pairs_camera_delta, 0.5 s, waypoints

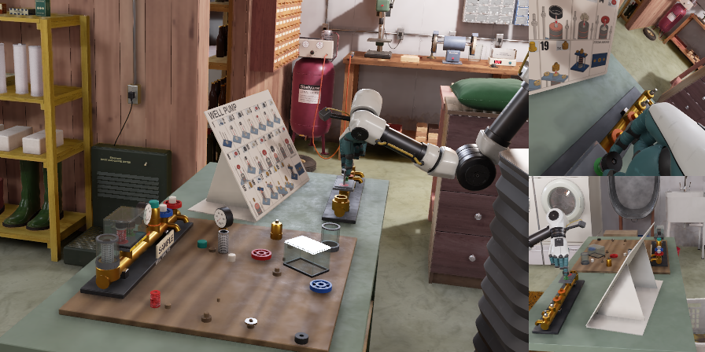R 224 -17 1853, -5 96 28, -8 -28 96, 6, tips 13 32 124, 16 61 125, 6 45 62, -10 43 56, -22 41 51. Base. Camera 1482, 4 -96 -28

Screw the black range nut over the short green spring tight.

position x=+0 y=+0 z=+0 rotation rx=+0.3 ry=-0.5 rz=-0.4 grip=-6 thumb thumb_x=+1 thumb_y=+3 thumb_z=-1 index index_x=+0 index_y=-4 index_z=-1 middle middle_x=+0 middle_y=+0 middle_z=+0 ring ring_x=+0 ring_y=-1 ring_z=+0 little little_x=+1 little_y=+0 little_z=+0 | base forward=+1 left=+0 turn_left=+0.0
